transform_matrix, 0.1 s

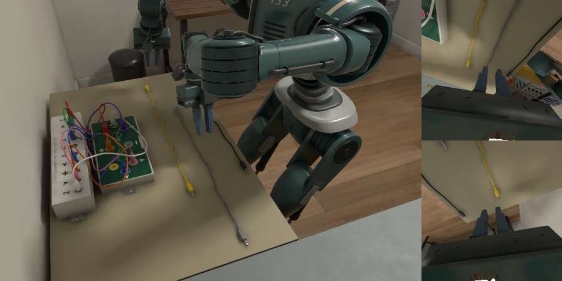R 357 -305 115, 3 -30 -95, 99 -15 8, 18. L 314 84 101, 3 31 -95, -98 -17 -9, 18. Base. Camera 540 736 634, -27 -72 -64, -94 35 -1
right matrix: 0.168 0.985 0.033 0.357 0.941 -0.151 -0.304 -0.305 -0.294 0.082 -0.952 0.115; gripper: 0.018
left matrix: 0.185 -0.982 0.034 0.314 -0.936 -0.165 0.310 0.084 -0.299 -0.089 -0.950 0.101; gripper: 0.018
base: 0.000 0.000 0.000

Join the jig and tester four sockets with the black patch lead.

right matrix: 0.119 0.993 0.002 0.323 0.891 -0.106 -0.442 -0.321 -0.439 0.054 -0.897 0.107
left matrix: 0.128 -0.992 0.011 0.281 -0.884 -0.110 0.454 0.106 -0.449 -0.068 -0.891 0.098
